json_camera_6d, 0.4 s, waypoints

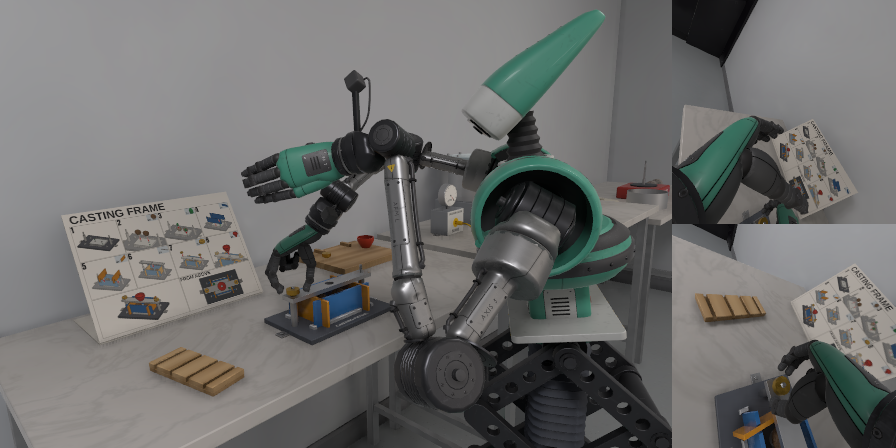R -92 134 1049, 3 98 20, -100 3 2, 40, tips 15 19 124, 23 74 125, 7 75 125, -10 41 64, -22 40 57. L -97 -95 840, -44 6 90, 86 -27 44, 96, tips 15 12 123, 21 -106 124, 4 -106 125, -13 -107 122, -28 -104 102. Base. Camera 455, -4 -98 -21
{"right": {"position": [-0.092, 0.134, 1.049], "rotation": [-0.014, 0.200, -0.980, -0.999, 0.027, 0.020], "gripper": 0.040, "thumb": [0.015, 0.019, 0.124], "index": [0.023, 0.074, 0.125], "middle": [0.007, 0.075, 0.125], "ring": [-0.010, 0.041, 0.064], "little": [-0.022, 0.040, 0.057]}, "left": {"position": [-0.097, -0.095, 0.840], "rotation": [-0.265, -0.962, -0.070, 0.858, -0.269, 0.439], "gripper": 0.096, "thumb": [0.015, 0.012, 0.123], "index": [0.021, -0.106, 0.124], "middle": [0.004, -0.106, 0.125], "ring": [-0.013, -0.107, 0.122], "little": [-0.028, -0.104, 0.102]}, "base": [0.000, 0.000, 0.000]}

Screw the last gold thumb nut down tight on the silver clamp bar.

{"right": {"position": [-0.087, 0.103, 1.088], "rotation": [-0.008, 0.199, -0.980, -1.000, 0.026, 0.013], "gripper": 0.041, "thumb": [0.014, 0.019, 0.124], "index": [0.024, 0.074, 0.126], "middle": [0.007, 0.075, 0.125], "ring": [-0.010, 0.040, 0.066], "little": [-0.022, 0.039, 0.060]}, "left": {"position": [-0.097, -0.095, 0.840], "rotation": [-0.264, -0.962, -0.070, 0.858, -0.268, 0.439], "gripper": 0.096, "thumb": [0.015, 0.012, 0.123], "index": [0.021, -0.106, 0.124], "middle": [0.004, -0.106, 0.125], "ring": [-0.013, -0.107, 0.122], "little": [-0.028, -0.104, 0.102]}, "base": [0.000, 0.000, 0.000]}
